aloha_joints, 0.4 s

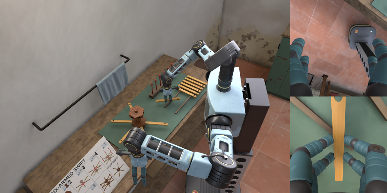R joints 56 73 -89 107 70 -63 -64, 383 -345 67, 0 0 -100, -23 97 0, 11, tips 19 -14 130, 19 14 130, -19 14 130, -19 -14 130. L joints 2 121 14 98 -57 99 -76, 391 418 482, 0 0 -100, 0 -100 0, 112, tips 19 66 131, 19 -66 131, -19 -66 131, -19 66 131. Torso joints 787. Base. Camera 199 839 1404, 20 -65 -73, -98 -17 -11
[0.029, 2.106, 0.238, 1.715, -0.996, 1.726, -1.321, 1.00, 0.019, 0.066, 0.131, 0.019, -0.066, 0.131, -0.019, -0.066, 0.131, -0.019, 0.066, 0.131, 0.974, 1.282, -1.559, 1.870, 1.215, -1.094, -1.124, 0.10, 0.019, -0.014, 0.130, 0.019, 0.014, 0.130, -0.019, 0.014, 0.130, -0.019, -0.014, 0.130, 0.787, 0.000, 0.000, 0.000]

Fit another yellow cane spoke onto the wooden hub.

[0.030, 2.105, 0.237, 1.716, -0.997, 1.726, -1.321, 1.00, 0.019, 0.066, 0.131, 0.019, -0.066, 0.131, -0.019, -0.066, 0.131, -0.019, 0.066, 0.131, 1.030, 1.087, -1.541, 1.719, 1.237, -1.163, -1.457, 0.00, 0.019, 0.008, 0.119, 0.019, -0.019, 0.109, -0.019, -0.018, 0.111, -0.019, 0.018, 0.111, 0.787, 0.000, 0.000, 0.000]
